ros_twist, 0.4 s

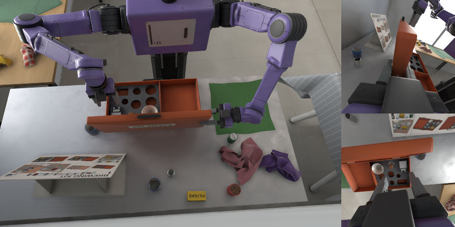R 390 -271 303, 4 1 -100, 6 -100 0, 61. L 458 102 218, -5 -98 -19, -99 2 17, 34. Base. Camera 817 -49 1111, -40 2 -92, 8 100 -1

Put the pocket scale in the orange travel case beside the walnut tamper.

right_twist: {linear: {x: 0.074, y: 0.059, z: 0.096}, angular: {x: 0.02, y: -0.10, z: 0.14}}
right_gripper: {position: 0.061}
left_twist: {linear: {x: -0.088, y: 0.003, z: 0.009}, angular: {x: -0.01, y: -0.54, z: 0.01}}
left_gripper: {position: 0.033}
cmd_vel: {linear: {x: 0.000, y: 0.000}, angular: {z: 0.000}}
